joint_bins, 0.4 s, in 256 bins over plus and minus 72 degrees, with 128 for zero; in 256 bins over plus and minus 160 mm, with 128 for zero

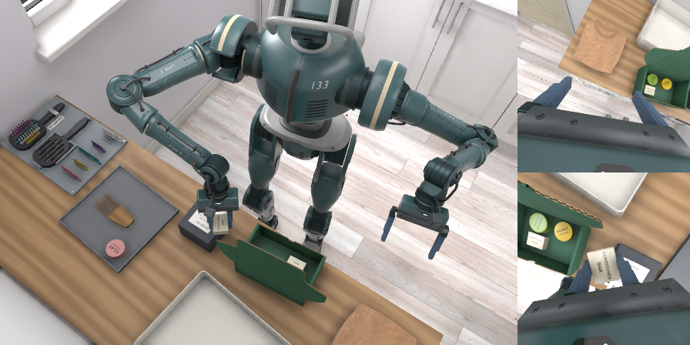R joints 91 37 -111 117 65 -63 60, 427 -92 157, 27 13 -95, 46 -89 1, 43. L joints -31 57 49 140 67 -89 23, 340 399 281, 55 0 -83, 1 -100 1, 110. Torso joints 496. Base. Camera 902 234 1380, -47 -21 -86, -40 92 0

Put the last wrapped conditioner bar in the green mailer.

120 99 131 117 121 113 174 94 128 128 128 128 129 128 128 255 127 128 128 128
